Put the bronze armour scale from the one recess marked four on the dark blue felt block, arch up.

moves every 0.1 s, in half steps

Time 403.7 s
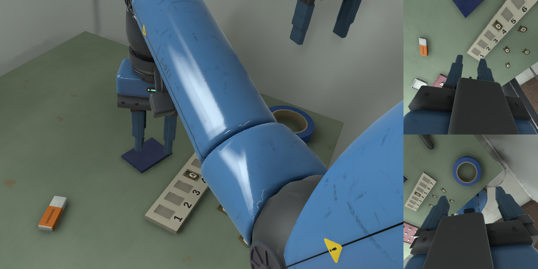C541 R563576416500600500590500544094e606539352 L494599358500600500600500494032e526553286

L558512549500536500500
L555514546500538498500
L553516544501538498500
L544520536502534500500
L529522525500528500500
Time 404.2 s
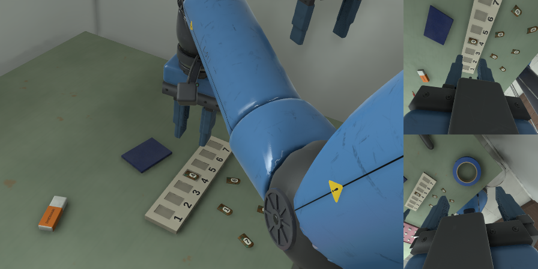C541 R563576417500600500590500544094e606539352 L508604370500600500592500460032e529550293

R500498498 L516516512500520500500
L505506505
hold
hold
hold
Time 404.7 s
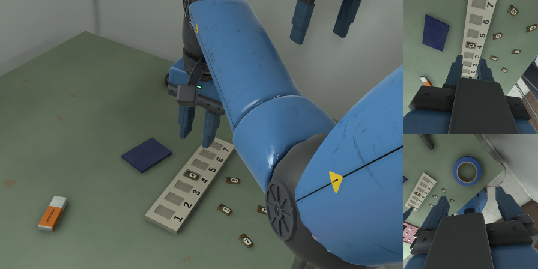C541 R563576416500600500590500544094e606539352 L509605371500600500589500454032e530550294

R500506500 L500506500
R500520500e500518500 L500520500e500518498
R500534500e500536500 L500534498e500536498
R500540500e500542500 L500540498e500544498
R500536500e500540500 L500536500e500540500
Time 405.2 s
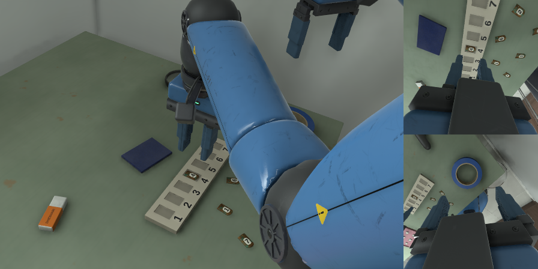C541 R563584416500600500590500544094e606545352 L509613371500600500589500455032e530556294

R500524500e500530500 L500524500e500530500
hold
hold
hold
hold
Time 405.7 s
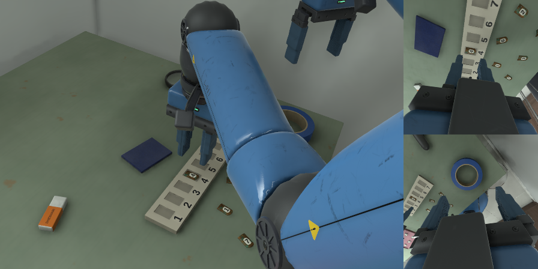C541 R563586416500600500590500544094e606549352 L509615371500600500589500455032e530560294

hold
L500524500
L500548500
L502552500
L502544500
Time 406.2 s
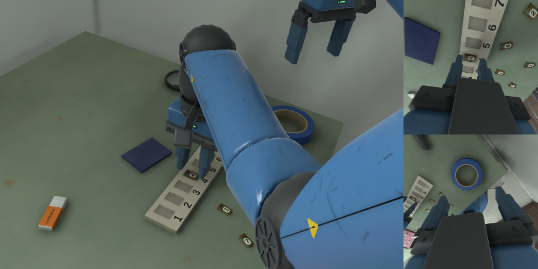C541 R563586416500600500590500544094e606549352 L509625371500600500589500455032e530560294

L500528500
L500512500
L500506500
L500506500
L500506500
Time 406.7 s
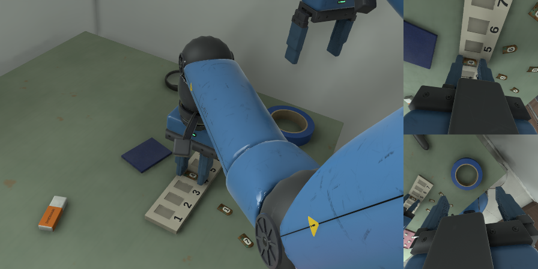C541 R563586416500600500590500544094e606549352 L509628371500600500589500455032e530560295

hold
hold
L500506500500500500486
hold
hold
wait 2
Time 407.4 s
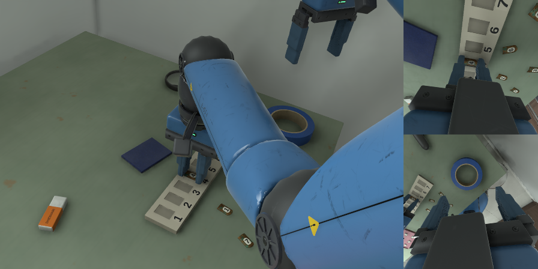C541 R563586416500600500590500544094e606549352 L509628371500600500589500455025e530559295

hold
hold
L500506498500500500504
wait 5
L500506498500500500509
hold
hold
L500504498
L500500498
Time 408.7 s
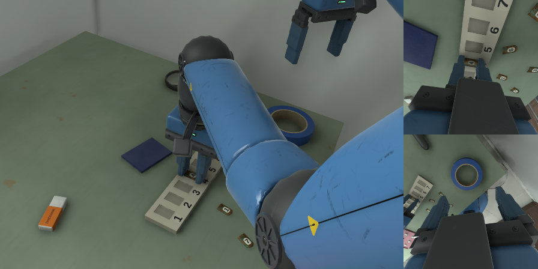C541 R563586416500600500590500544094e606549352 L509628371500600500589500455025e530560295

L500494498
L500482500
L502474500
L501482498
hold
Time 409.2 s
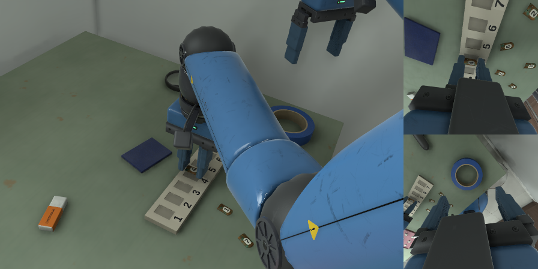C541 R563586416500600500590500544094e605549352 L509624371500600500589500455026e530560294

L500498500
hold
hold
hold
L484494508
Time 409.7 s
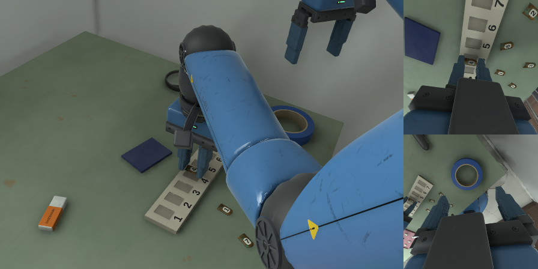C541 R563586416500600500590500544094e606549352 L509623371500600500589500455026e530560294

L466488521
L446488532
L434494540
L430504543
L434514540
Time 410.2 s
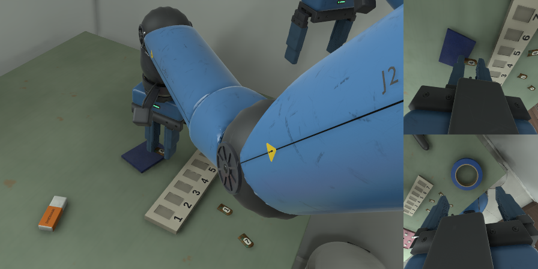C541 R563586416500600500590500544094e606549352 L494622380500600500589499454026e522552306

L455520526
L478522512
L492518502
L498512500
L500508500
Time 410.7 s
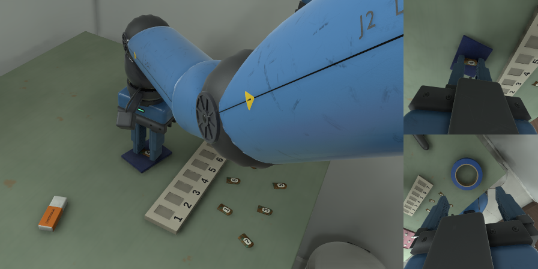C541 R563586416500600500590500544094e606549352 L487627384500600500589500455026e517545313

hold
L500502500
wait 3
L502500500500500500512
hold
hold
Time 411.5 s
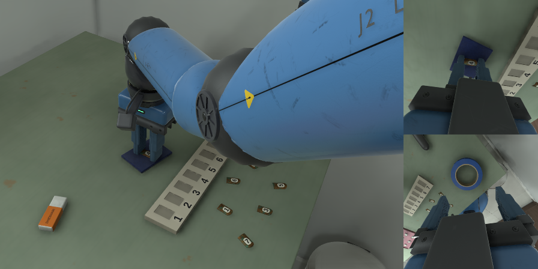C541 R563586416500600500590500544094e606549352 L487628384500600500589500455026e517545314

hold
hold
hold
L500494500500500500517
L500482500
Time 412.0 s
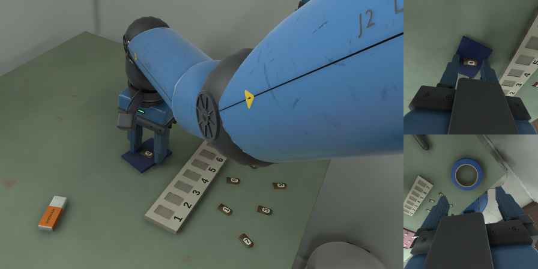C541 R563586416500600500590500544094e606549352 L488628384500600500589500455051e517545313

L500460498500500500529
L500436498
L500420500500500500526
L500412500
L500418500
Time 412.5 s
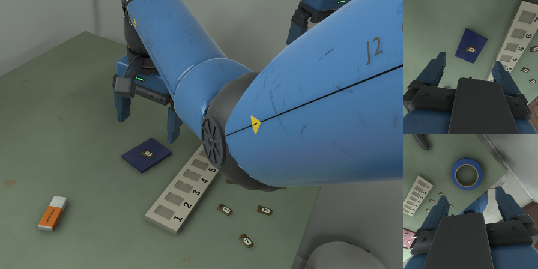C541 R563586416500600500590500544094e606549352 L487610384500600501589500455094e518548310

L500438500
L500462500
hold
hold
hold
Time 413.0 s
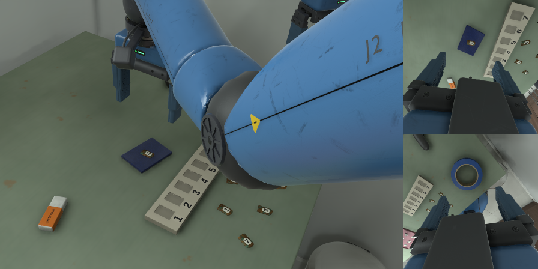C541 R563586416500600500590500544094e606549352 L487601384500600500589500455094e518548310

hold
hold
hold
hold
hold
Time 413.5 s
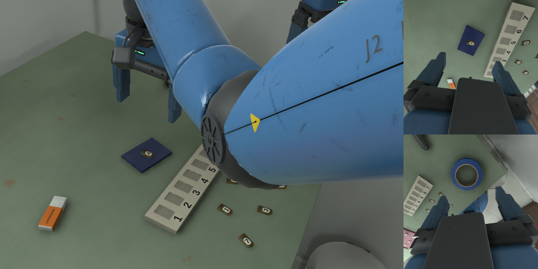C541 R563586416500600500590500544094e606549352 L487601384500600500589500454094e518548310

hold
hold
hold
hold
hold
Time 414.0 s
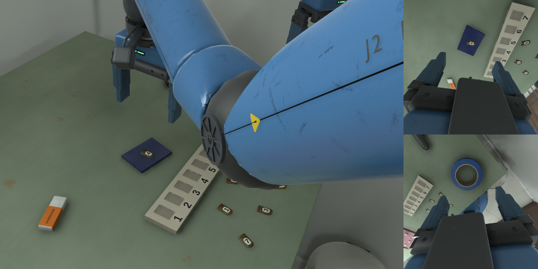C541 R563586416500600500590500544094e606549352 L487601384500600500589500454094e518548310

done
